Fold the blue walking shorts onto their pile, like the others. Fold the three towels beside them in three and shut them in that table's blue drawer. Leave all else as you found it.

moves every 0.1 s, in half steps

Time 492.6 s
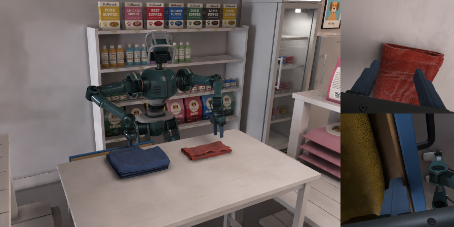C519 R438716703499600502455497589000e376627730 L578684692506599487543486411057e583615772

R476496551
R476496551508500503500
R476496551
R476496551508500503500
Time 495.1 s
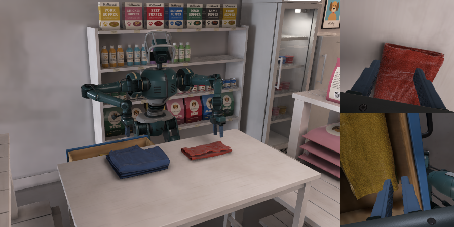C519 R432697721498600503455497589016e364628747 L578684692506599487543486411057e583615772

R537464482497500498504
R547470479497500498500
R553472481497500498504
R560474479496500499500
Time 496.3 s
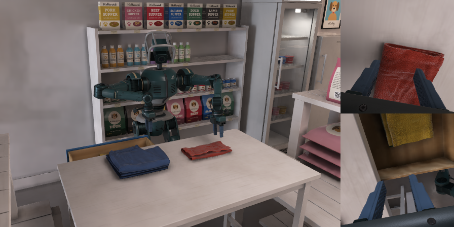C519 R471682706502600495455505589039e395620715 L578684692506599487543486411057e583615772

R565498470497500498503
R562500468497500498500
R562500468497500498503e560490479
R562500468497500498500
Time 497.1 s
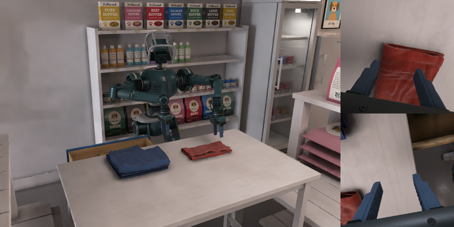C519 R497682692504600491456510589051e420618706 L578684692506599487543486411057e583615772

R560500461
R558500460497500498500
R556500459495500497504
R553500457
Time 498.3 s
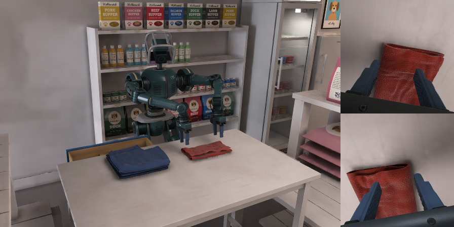C519 R525686667507599487456515588055e453625707 L578684692506599487543486411057e583615772

hold
hold
hold
R501502498 L500504500
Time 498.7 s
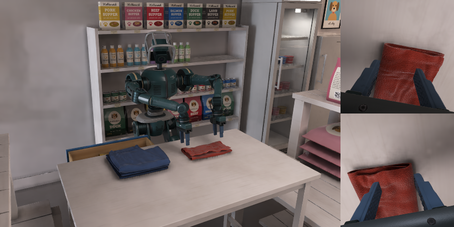C519 R525687667507599486456515588055e454625707 L578684692506599487543486411057e583615772

R501506498 L500510500
R502514501 L502516501
R499518502502500501500 L500522503
R499522502 L500526503
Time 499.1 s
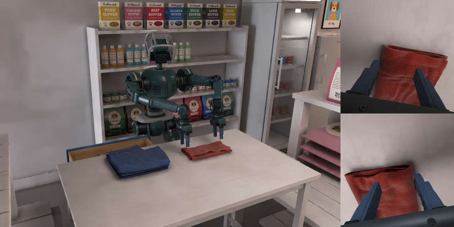C519 R525689667507599487456515588055e454626707 L578688692506599487543486411057e583617772

R500522503 L502528501502500501500
R500524503502500501500 L502528501
R499524502 L500528503502498501500
R499524502502500501500 L500528503
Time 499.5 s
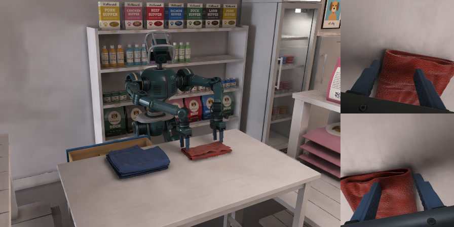C519 R525695667506599488456514589055e455629707 L578694693505599489544487411057e583620771

R500522503 L502526501
R502522501 L502526501
R500520500502500501500 L502524501
R500514500 L500518503
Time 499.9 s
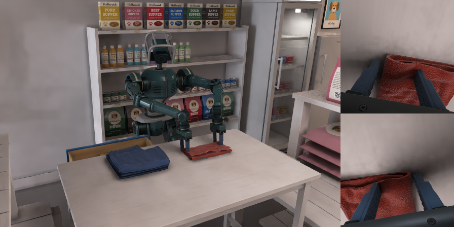C519 R525699667505599489455512589055e456631708 L579699693505599488544487411057e583623771

R499510502 L499512502
L500508500
L500506500503500500500
R500504500
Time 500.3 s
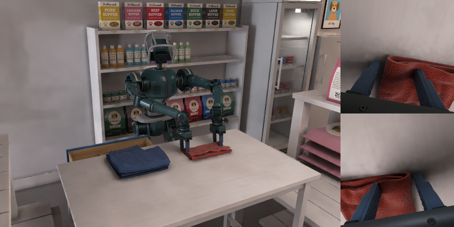C519 R525699668506599489456513589055e457632708 L578700693506599489544487411057e582624770

hold
R500504500502500501496 L500504500500500500494
R500506500
R501508498500500500492 L500506500502500501492
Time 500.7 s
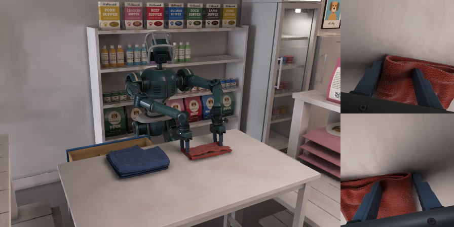C519 R526700667506599489456513589048e457632708 L579700693506599488544487411047e582624770

L500508500
R500508500502500501496 L500508500502500501496
R500508497 L501508498
R501508498502500501495 L501508498502500501495
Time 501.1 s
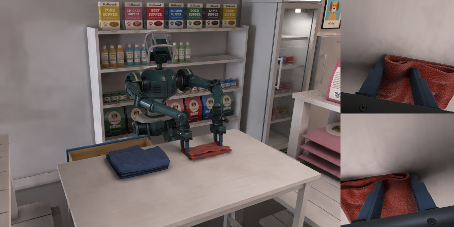C519 R526700667506599488456513589039e457632708 L579700692506599488545487411040e582624770

hold
R500510500502500501495 L500508500503500500495
hold
R500510500503500502495 L500510500503500500494
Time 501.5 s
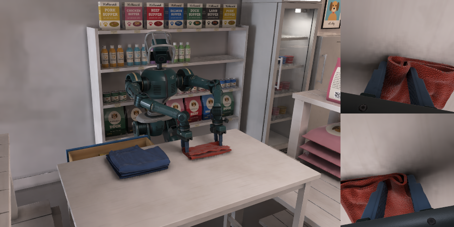C519 R526700666506599488456514589031e457632708 L579699692506599488545486412031e582624770

R500508497
R501510498502500501494 L500510500503502502495
hold
R500510500502500501495 L500510500503500502495
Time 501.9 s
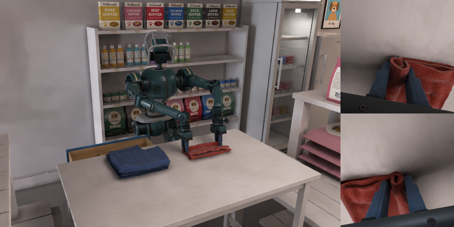C519 R526699666506599488456514589023e458632708 L579699691506599488544487411023e581625770

R500510497
R500510497503498502490 L500510500503500500490
R498510499502500501490 L500510500503500500490
R498512499502500501492 L499512502503500502491
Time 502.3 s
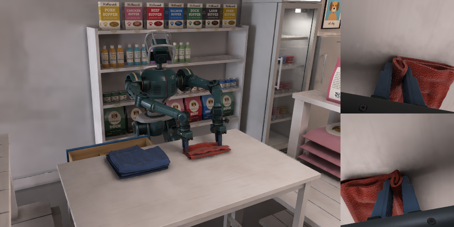C519 R526699666506599488456513589012e459632709 L579699691506599488545486412016e581625769

R498512499502500501493 L500512503503500502491
R498514499502500501495 L500512503502500501492
R497514500500500503495 L500512503503500500492
L500512503504500501492
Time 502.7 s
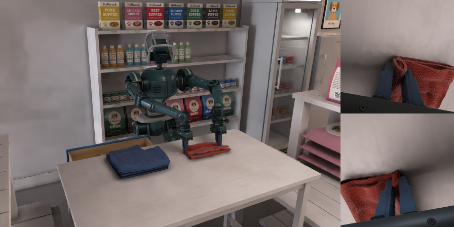C519 R527699666506599488456514589009e459632709 L579699691506599488545486412015e581625769

hold
R497514500503500502500
L500512503502500501500
hold
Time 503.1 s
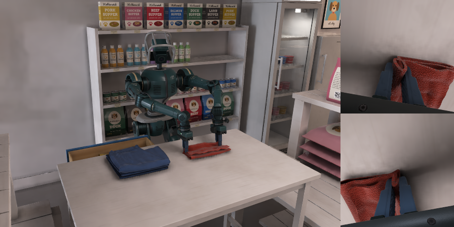C519 R527699666506599488456513589009e459632709 L579699691506599488544486411015e581625769

hold
R498506499 L499504502
R498498499 L500496500
R501486496 L501484498
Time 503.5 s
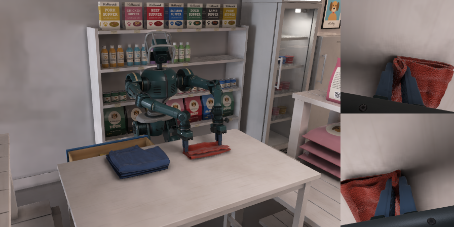C519 R527698665506599489456512589008e459632709 L579698691506599489544487411014e581624769

R502472494 L502472497
R503458492 L502458497
R503450492 L502452497
R503448495 L503448495
